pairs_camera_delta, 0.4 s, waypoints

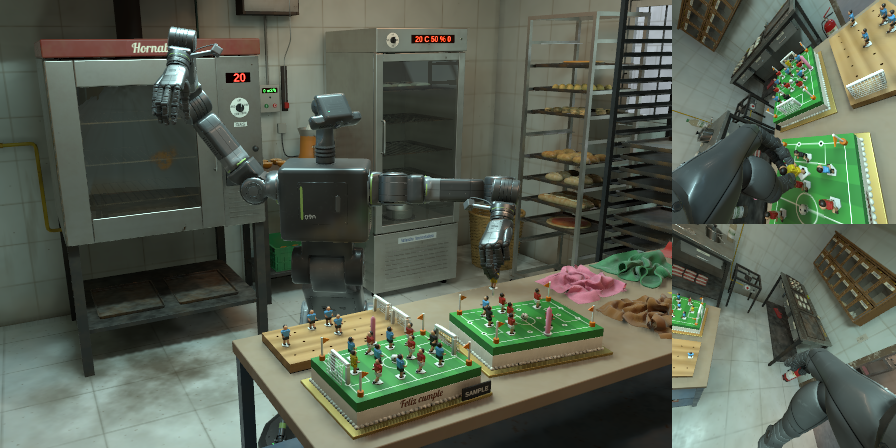R -413 -281 1669, 1 96 27, -12 27 -96, 96, tips 15 -12 123, 21 106 124, 4 106 125, -13 107 122, -28 104 102. L 411 127 1642, 17 97 15, 58 -22 78, 7, tips 15 -35 124, 23 -57 125, 7 -56 126, -11 -42 56, -22 -42 51. Base. Camera 756, -1 -96 -26

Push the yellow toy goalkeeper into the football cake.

R: position x=+0 y=-1 z=-1 | L: position x=+159 y=+17 z=+18 rotation rx=+0.7 ry=+29.8 rz=+8.0 grip=-7 thumb thumb_x=+2 thumb_y=-16 thumb_z=-6 index index_x=-2 index_y=+8 index_z=-3 middle middle_x=+0 middle_y=+8 middle_z=-3 ring ring_x=+0 ring_y=+0 ring_z=+0 little little_x=+0 little_y=+0 little_z=+0 | base forward=+0 left=+0 turn_left=+0.0
